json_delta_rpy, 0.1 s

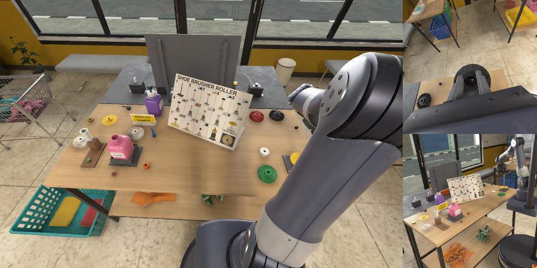R 456 -301 268, 8 -73 -67, -99 -11 0, 30. Base. Head 2 50. Camera 18 156 733, 65 3 -76, 4 -100 0

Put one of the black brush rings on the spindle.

{"arm": {"position": {"x": 0.0, "y": -0.1, "z": -9.7}, "grip": 0.19}}
